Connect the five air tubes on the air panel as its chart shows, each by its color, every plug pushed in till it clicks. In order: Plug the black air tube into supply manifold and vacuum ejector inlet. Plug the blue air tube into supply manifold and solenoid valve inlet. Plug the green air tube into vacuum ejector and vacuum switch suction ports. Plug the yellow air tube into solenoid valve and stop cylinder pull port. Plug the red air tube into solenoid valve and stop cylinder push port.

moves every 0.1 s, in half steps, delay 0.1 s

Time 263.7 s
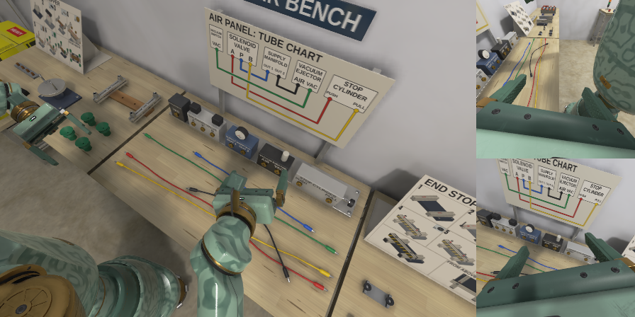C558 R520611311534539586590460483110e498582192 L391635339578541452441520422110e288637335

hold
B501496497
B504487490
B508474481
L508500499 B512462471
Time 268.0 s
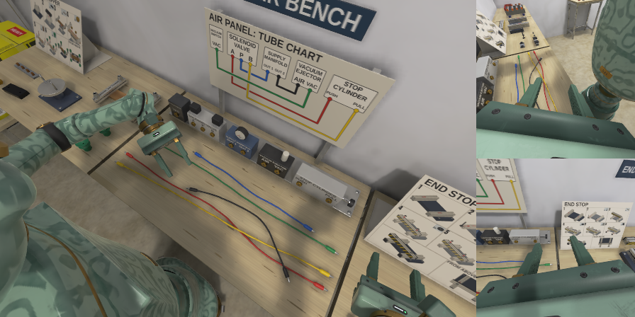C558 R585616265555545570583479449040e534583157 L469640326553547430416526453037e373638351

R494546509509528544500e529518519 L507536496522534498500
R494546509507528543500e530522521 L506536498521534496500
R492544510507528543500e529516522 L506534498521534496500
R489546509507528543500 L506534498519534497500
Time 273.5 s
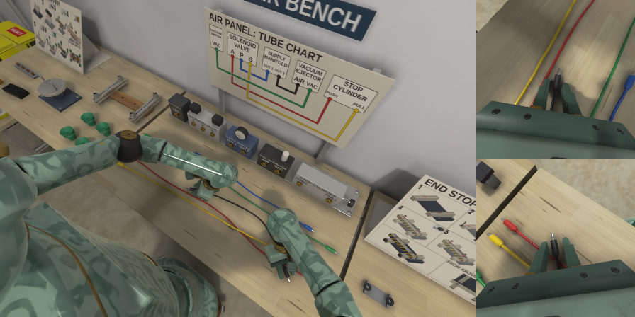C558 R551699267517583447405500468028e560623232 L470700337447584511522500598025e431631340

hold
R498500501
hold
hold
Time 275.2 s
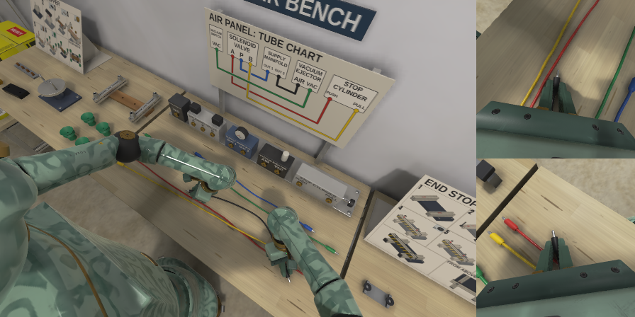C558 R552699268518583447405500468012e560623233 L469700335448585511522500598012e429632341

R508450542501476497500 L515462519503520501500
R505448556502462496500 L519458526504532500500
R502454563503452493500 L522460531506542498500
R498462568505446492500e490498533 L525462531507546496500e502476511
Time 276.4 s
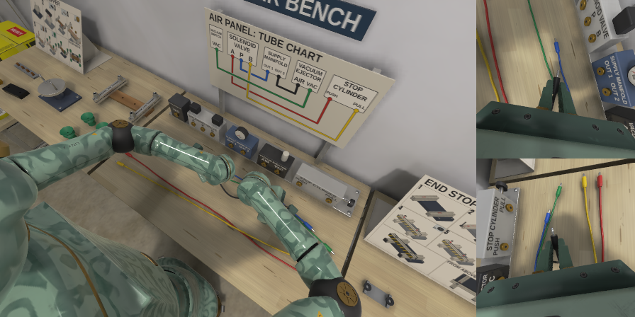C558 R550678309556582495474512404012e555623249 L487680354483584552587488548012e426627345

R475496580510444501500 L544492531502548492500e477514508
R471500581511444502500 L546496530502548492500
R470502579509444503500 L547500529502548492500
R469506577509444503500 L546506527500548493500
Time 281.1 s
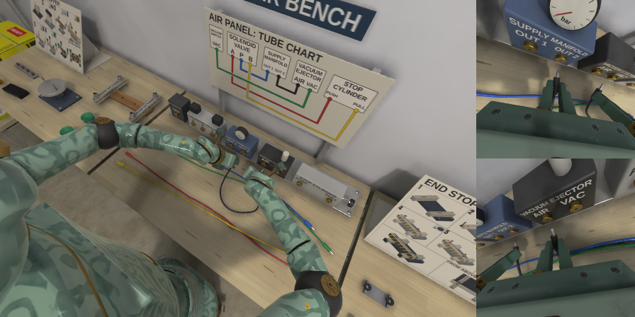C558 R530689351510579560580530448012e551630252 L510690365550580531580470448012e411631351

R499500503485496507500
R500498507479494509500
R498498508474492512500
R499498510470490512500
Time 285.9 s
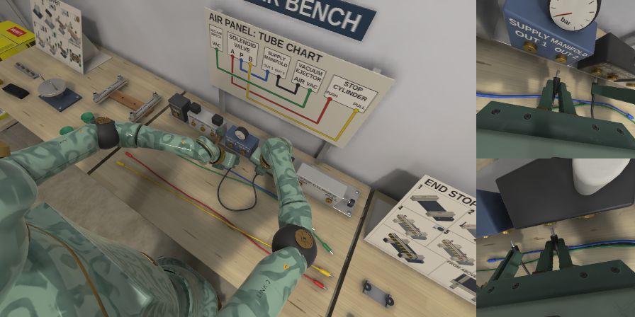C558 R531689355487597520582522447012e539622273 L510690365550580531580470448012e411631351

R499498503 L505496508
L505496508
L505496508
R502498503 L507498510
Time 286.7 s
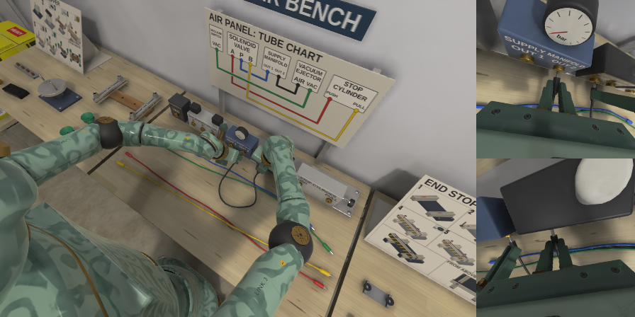C558 R532688357487597520582522447012e537621275 L513689370550581531580470448012e414630351

R505498511 L507498510
R508498512 L508498512
R507500515 L509498513
R507500515 L509498513
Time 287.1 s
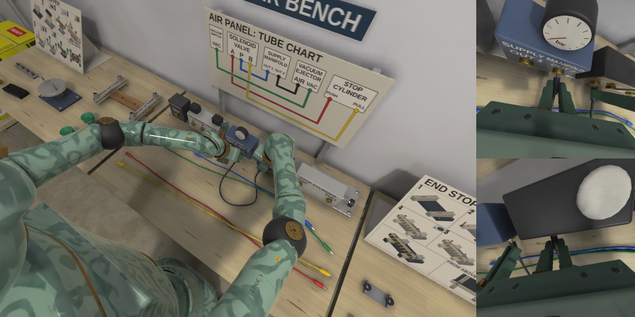C558 R533688359487597519582522447012e534621277 L514689371550581531580470448012e415630350

R509500518 L511498517
R510500520 L512498518
R509500518 L512498518
hold
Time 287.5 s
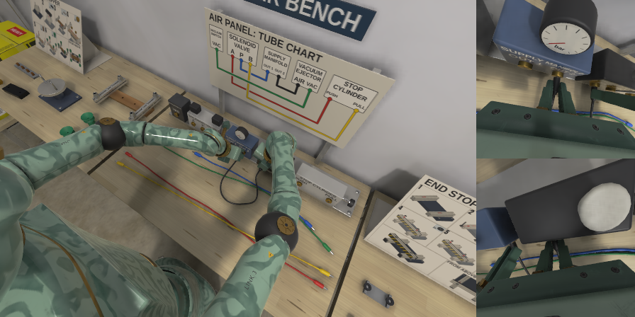C558 R534688360486597518582522447012e530621280 L514689372550581530580471448012e417629350

R508498512 L507498510
R505498508 L504498507
R502498503 L501498502
R500498500 L499498498
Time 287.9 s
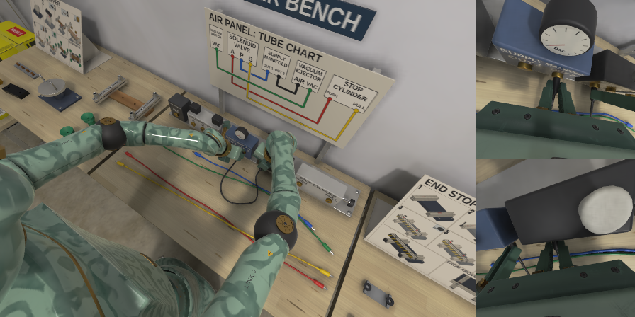C558 R534688360486597518582521447012e530621280 L515689372550581530580471448012e417629350

R498498497 L497498495
R497498495
hold
hold
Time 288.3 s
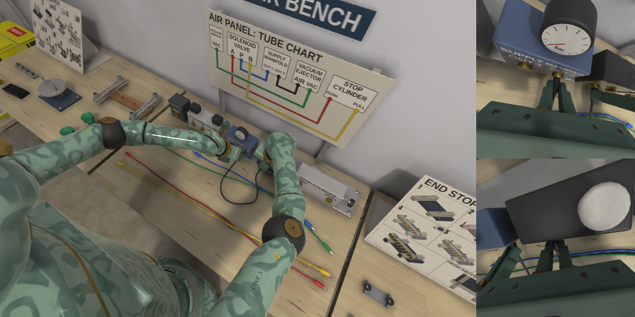C558 R534689360487597520582522447012e534621278 L515689372550580531580470448012e416630350

R499498498500500500500
hold
hold
R498498497
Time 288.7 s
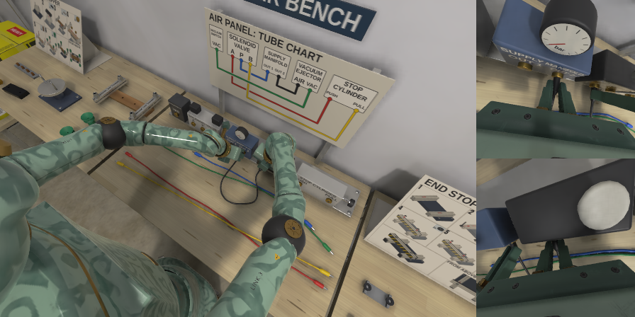C558 R534689360487597520582522447012e533621278 L515689372551580531580470448012e416630350

R498498497500500500516 L497498495500500500516
hold
hold
hold
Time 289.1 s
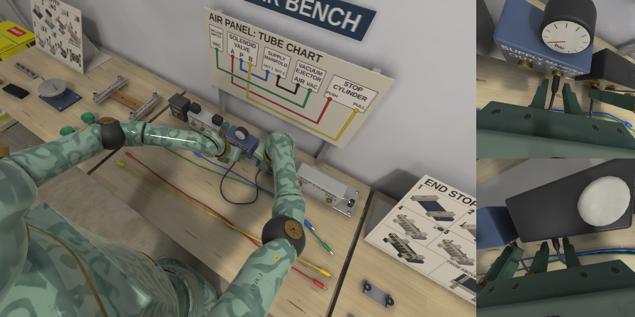C558 R533688359487597520582522447028e534621277 L514689372551580531580470448028e415630350

R500498500 L497498499
R501488497 L492490495
R503474493 L488478493
R506468491502508499500 L488476493501492502500
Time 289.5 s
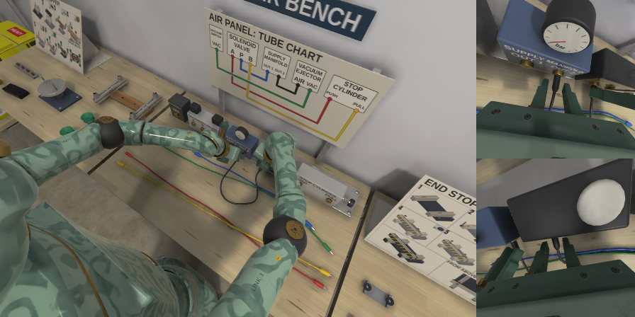C558 R534687359487597520582522447028e534621277 L513688371551580531580470448028e415630350

R507470493502518496500 L488482496502482503500
R516466485503532491500 L483484499503472505500
R524460475505544490500 L474480500503464505500
R532464465506550487500 L468480499504458507500
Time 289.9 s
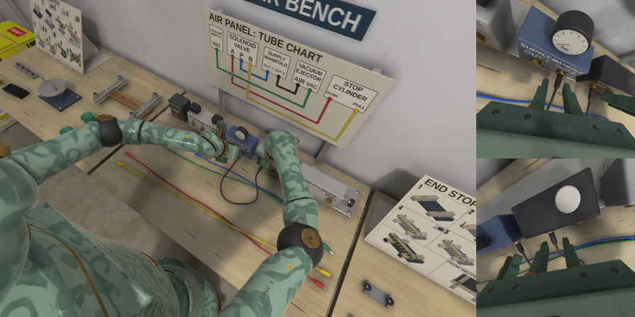C558 R537680357496597524573519434028e541618273 L510684371543581540588473460028e414628351

R536470460505552485500 L465482501504456507500
R538480456503552486500 L464486504503458508500
R540484455500550486500e524472475 L463490505503458508500
R541490452497550485500 L460492504502456511500
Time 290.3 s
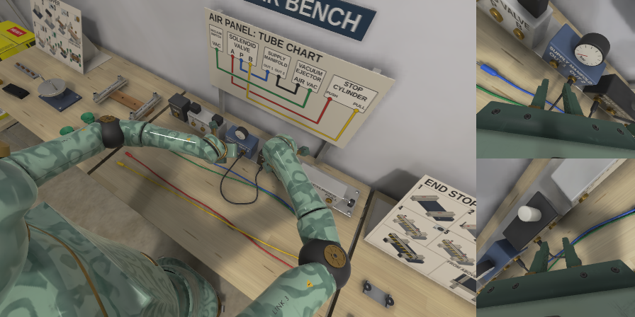C558 R545674348516595525544516412028e550612264 L502681372524582552597478489028e416628350

R541492450497550485500 L460492504501456509500
R541498450497550485500 L460494504501456509500
R542502447496552486500 L459498503501456509500
R540506448493552485500 L459500503499456510500
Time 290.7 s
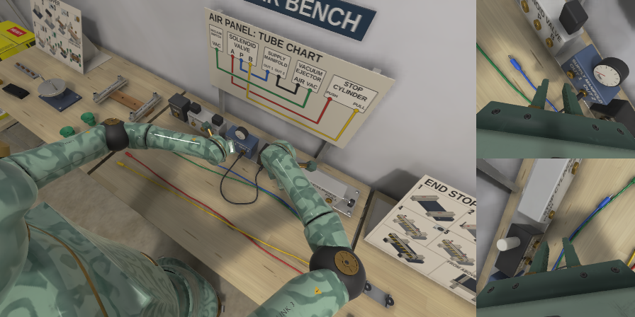C558 R554673337534593515511512401028e553608260 L494679373501582557597484520028e420629348

R540508448491550487500 L460502504498458508500
R537514447490550488500 L462504503498458508500e521494491
R536518448490550488500 L461506502497456509500
R532522451488550489500 L463508502497456509500
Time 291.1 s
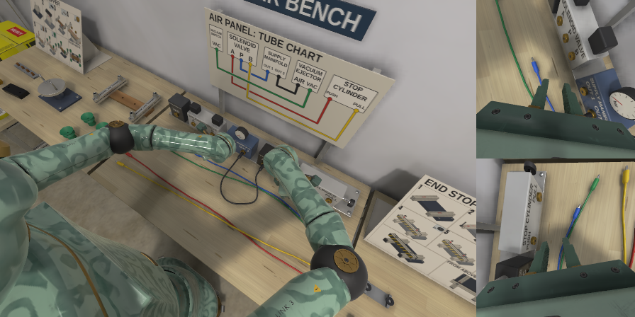C558 R562676326545589495474507404028e553607260 L485680374479582553586491550028e424629346

R529526453488550489500 L463512502495458508500
R523530459486548490500 L469514501495458508500
R516530466486548490500 L476516499494458506500
R509524477488538493500 L484512498496466505500
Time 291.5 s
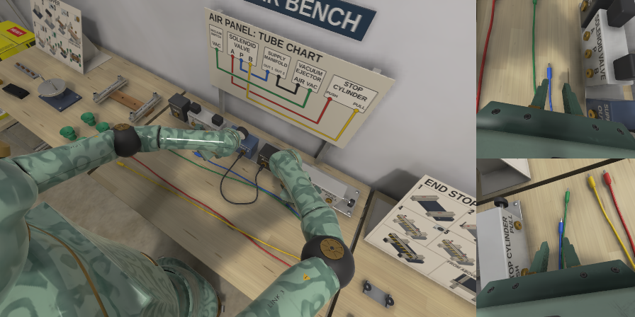C558 R568682317545584470442502419028e550609264 L478683374458582540567497575028e429628343

R504516488492526495500 L492508498498476504500
R500510493496514498500 L496504498498488501500
L497502499500496500500
R499500498 L497502499
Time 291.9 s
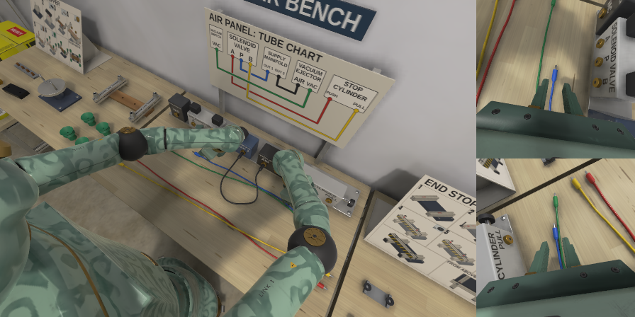C558 R569685314541581458428500430028e545613270 L477685374451582531554500584028e434627339

R500500500500500500500
hold
hold
R505498492500500500479
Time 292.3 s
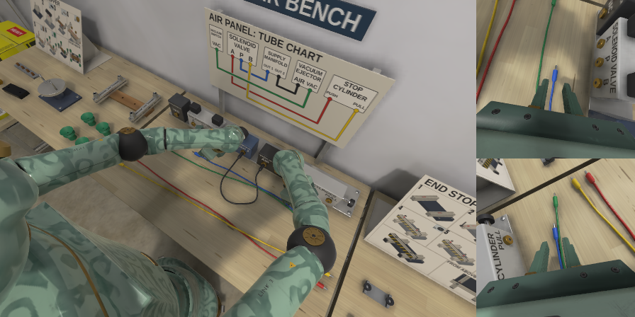C558 R569686314541581458428500430028e545613270 L476686374451582531554500584028e434628339

R515498483500502500500 L496500500
R531498471 L492502503
R546500461500504500500 L491506504
R550500456e528490465 L491506504
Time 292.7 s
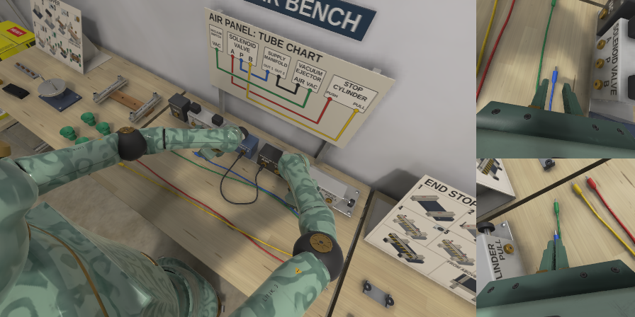C558 R574685310540581458428500431003e547613267 L475686375451582531554500584028e433628340

R547498455500504500500 L489506505500498500500
R536496467 L489508505
R522500479 L489510505
R511512491 L492508505
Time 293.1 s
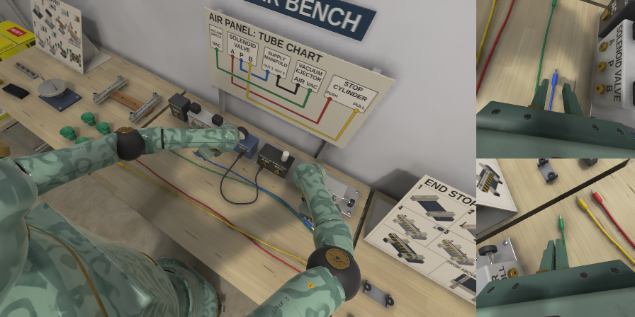C558 R583685302539581457426500433003e553611260 L473688376451582531554500584028e432629341

R502526496 L492508505
R499538498 L491510504
R500544500 L491510504
R500542500 L492508503500498500500
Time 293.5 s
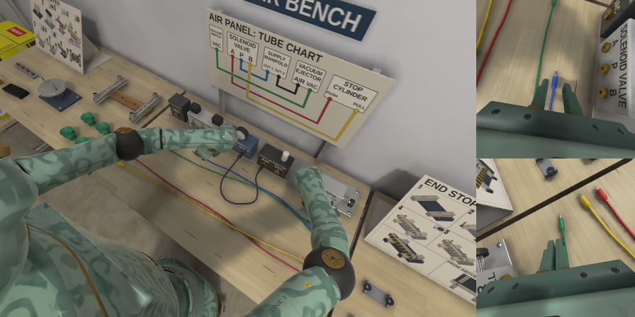C558 R584692301539581456426500433003e552615260 L472690377451582531554500584028e430630341

R499536498 L492510503
R497526499 L494510502
R497516499500500500521 L492510503
R495508496 L494512502
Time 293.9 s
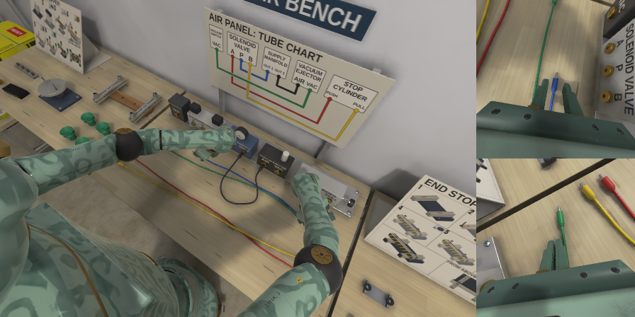C558 R584699301539581456426500433003e549620262 L470692378451582530553500585028e430631341

R493502493 L495512503
R494498494 L497512502
L496512500
R497498502 L496512500502498499500
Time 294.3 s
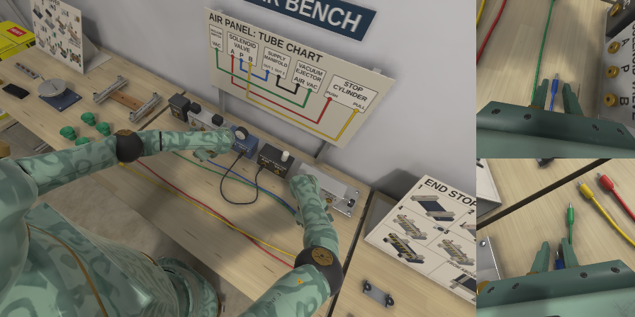C558 R583700300539581456426500433024e549620261 L469695378451582530553501585028e429632341

R493500507 L496512500
R487500513 L497512499
R484500515 L498512501
R482500516 L500510500
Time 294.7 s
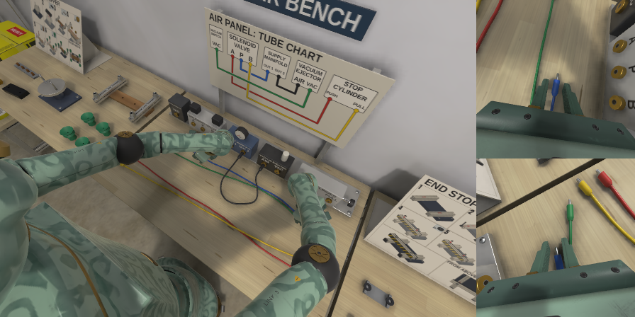C558 R581700302539581456426500433024e548621263 L469698379451581530552500585028e430633340

R483500518 L499510498
R481500519
R481500519 L500504500
R484500515 L500504500
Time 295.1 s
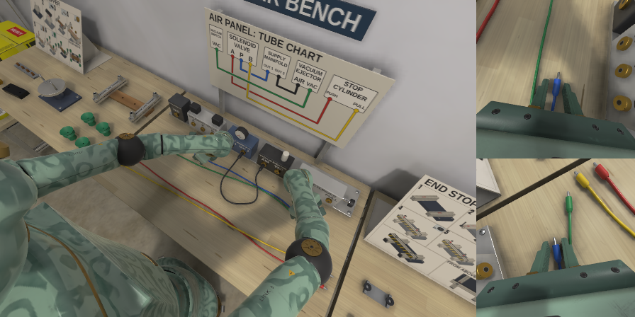C558 R578700305539581456426500433024e545622266 L469700378451582530552500585028e430633339

R489500509
R496500505
hold
hold
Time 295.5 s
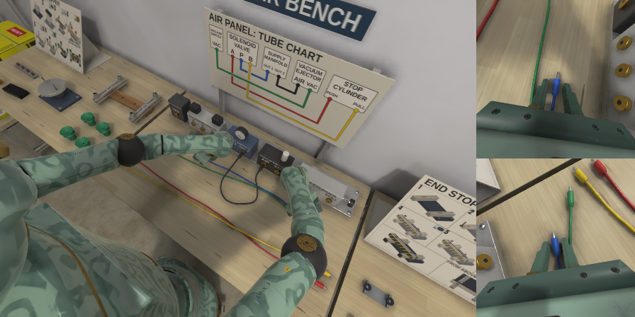C558 R576700307539581456426500433024e543622268 L469700379451581530552500585028e431633339

hold
hold
hold
R500500500500500500476 L498502501500498500472
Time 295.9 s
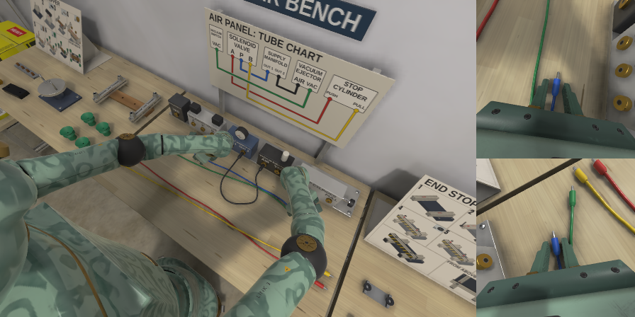C558 R576700307539581456426500433024e543622268 L469700379451581530552500585028e431633339

hold
hold
hold
hold
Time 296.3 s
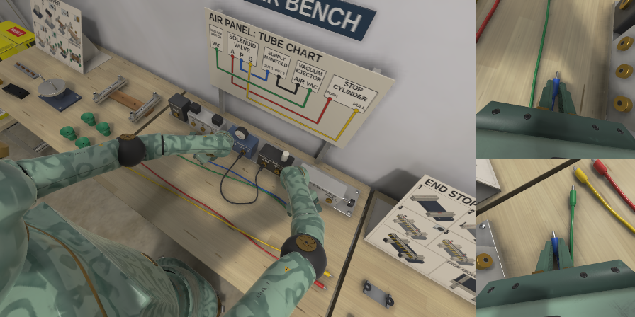C558 R576700307539581456426500433012e543622268 L469700378450581530551500586012e431633338

hold
R497486502 L498496501
R490468507500498500500 L498490501500502500500
R471446521502488499500e516458499 L499476503500510500500
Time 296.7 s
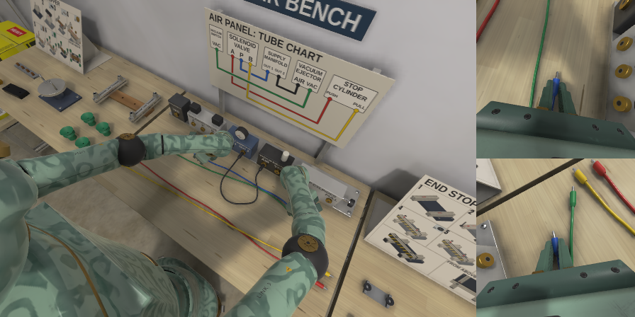C558 R576698308539581456426500433012e544622268 L469700379450581530552500586012e431633339

R448434538502476499500 L499462503501520497500
R432438553503464498500 L499458506502534496500
R422450564503452498500 L499460510503544498500
R420464568503446498500 L499460513502546499500
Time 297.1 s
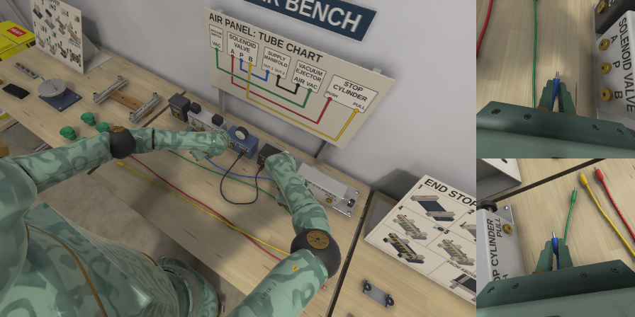C558 R564686317549581468442503419012e546613268 L469692380459582540567498574012e423633344

R417470570505444497500 L498460511502546499500
R414476570506446498500 L496462512502546496500
R411482572507446500500 L494464516502548496500
R412488574507446500500 L491468520502548496500
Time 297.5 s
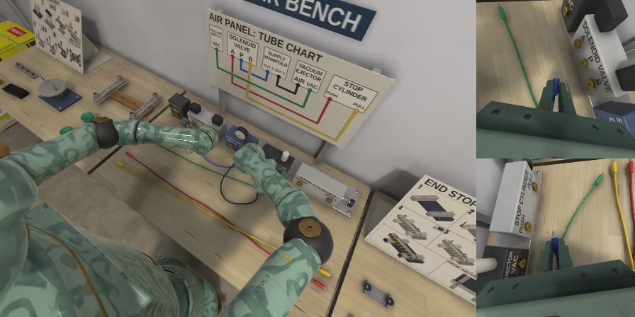C558 R546680332558581493479506402012e542609273 L468684383477582553589495546012e410631351

R410492575507444500500 L489472524502548496500
R410494575507444500500 L487480528500548496500
R407498574507444500500e465506527 L486490530500548496500
R407504574507444503500 L488506529500548496500
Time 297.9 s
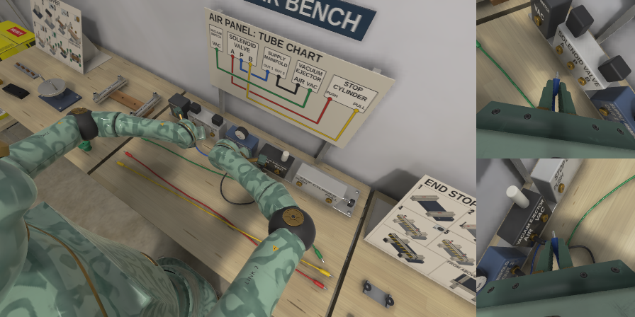C558 R527678348556580520520511403012e536611279 L466679388500581558599492512012e396628356

R408508576505444504500 L491518527500548496500
R408514576506444506500 L496528524500548496500
R412522574508444505500 L502532518500548496500
R424532566508444505500 L506532513498548494500
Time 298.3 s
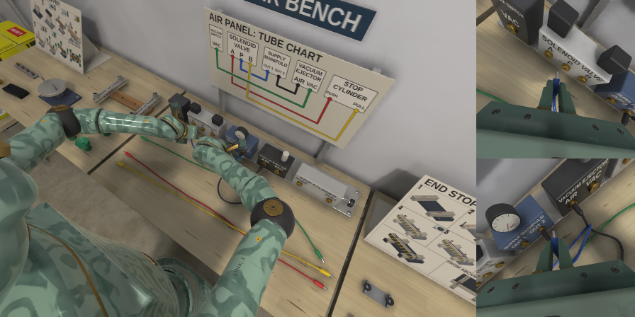C558 R508680365541580543557514419012e527614284 L465683394523581554597489477012e382627357

R440534555506448506500 L507528507497546495500
R464532537504458507500 L505522504498538497500
R485526521503472505500 L504514502499526498500
R497518509502486503500 L503508501
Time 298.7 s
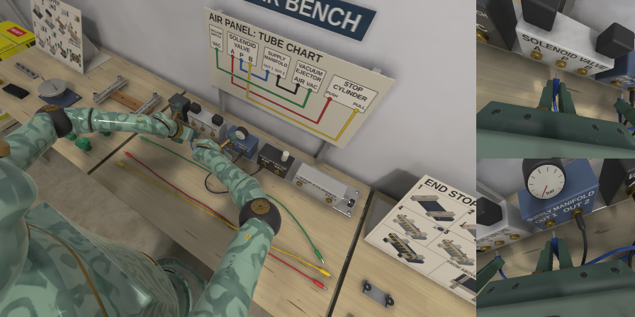C558 R497687375521580556580519444012e521619286 L466688395540580544585486449012e376627357

R501510502 L500506500
R502504499
hold
L500500500500502500500
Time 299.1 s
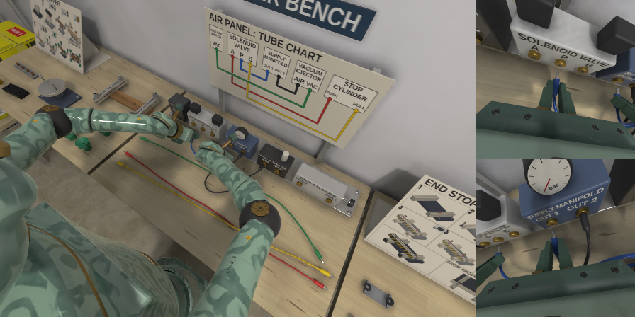C558 R497689376518580558582520447012e521621286 L467689395541581542583485447012e375627357

hold
hold
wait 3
L498496501
hold
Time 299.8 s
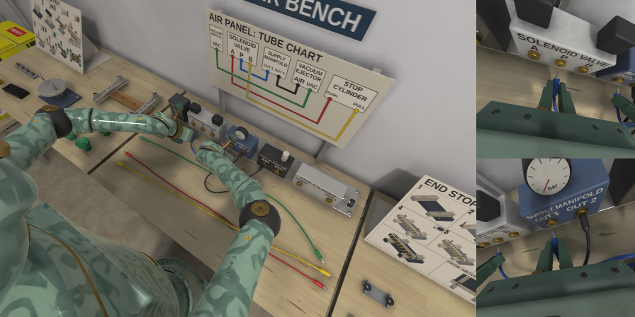C558 R497689376518580558582520447012e521621286 L467690396542581542583485446012e375627357

hold
hold
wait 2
R500500500
R502500503 L504500502500502500500
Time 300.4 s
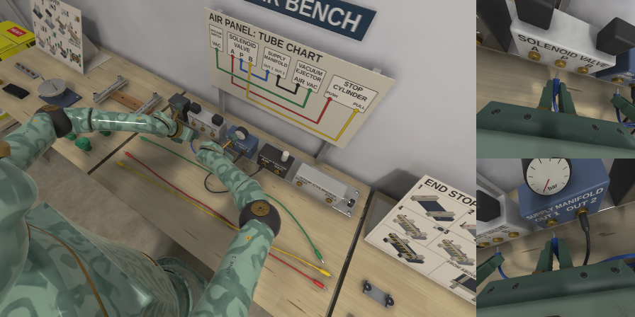C558 R497689376518580558582520447012e521621286 L467689396542581542583485446012e375627357

R505500508 L506500506
R507500510 L507500507500504500500
R504500509 L507498507
R505500508 L505498508
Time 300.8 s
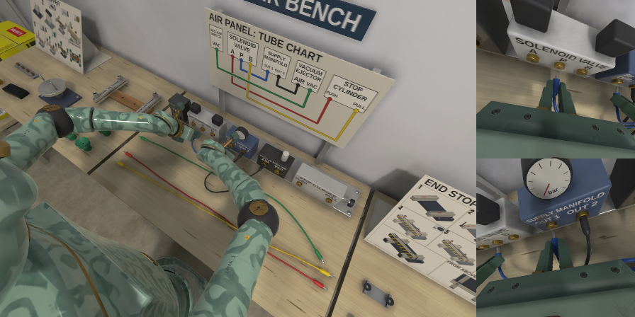C558 R498689378518580558582520447012e520621286 L468690397542581541582485445012e376627357

R505498508 L505498508
R505498508 L505500508
R505498508 L505500508
R507500510 L505498508
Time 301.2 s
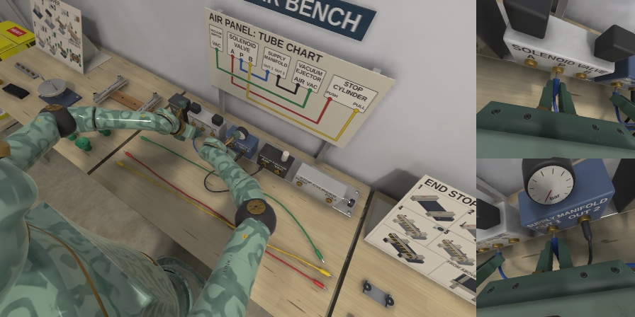C558 R499689380518580558582520447012e519621287 L469690399543581541582485445012e378626357

R508500512 L508500512
R509500513 L509500513
R509500513 L509500513
R509500513 L509500513
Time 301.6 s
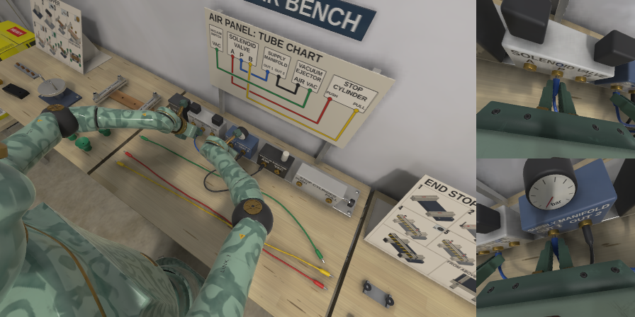C558 R500689381518580557582520447012e517621287 L470689400542581541582485445012e380626357

R511500517 L511500517
R513500520 L512500518
L512500518
R508500512503500498500
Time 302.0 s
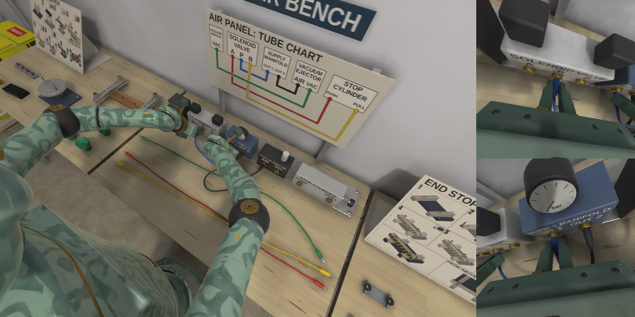C558 R501689383518580557582520447012e515621288 L471689402542581541582485444012e382626357

R505500508 L505500508
R503500505 L503500505
R501500502 L500498500
R499500498 L500498496
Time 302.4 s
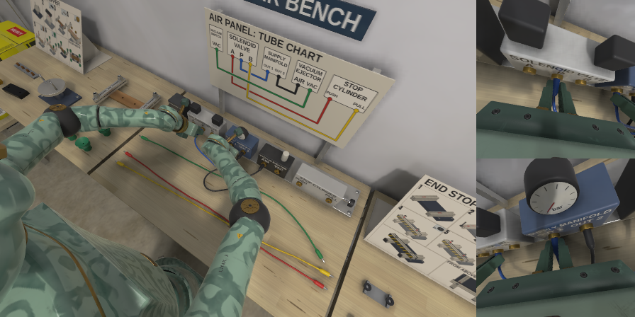C558 R501689383518580557582520447012e516621288 L471689402542581541582485445012e381626358

R497500495e503492501 L498498494
Re501492502 L498498494
hold
hold
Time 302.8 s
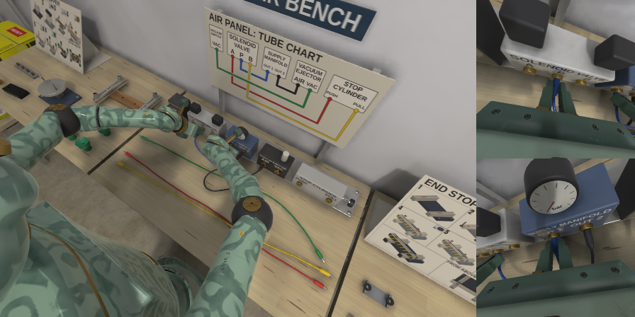C558 R501690383518579558582520447012e517620288 L471690402542580541582485445012e381626357

hold
R499498498500500500500 L499498498500500500500
hold
hold
